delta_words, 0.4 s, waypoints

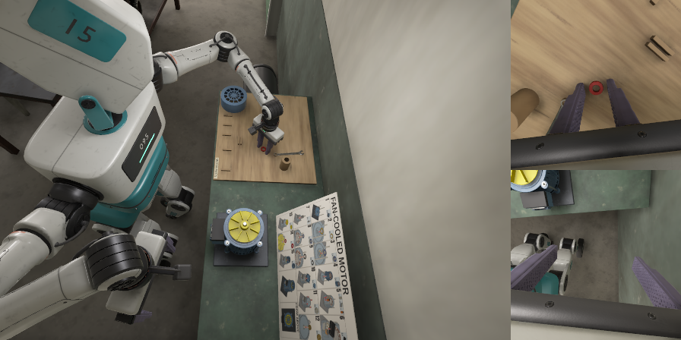R -157 661 60, 0 100 0, -22 0 -97, 128. L 132 994 634, 0 100 0, -71 0 71, 38. Base. Camera 1019, 8 88 46, 100 -9 0

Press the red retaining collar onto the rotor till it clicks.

R left 1 L up 1 away 1 tipaway 0 close 21 B500500500
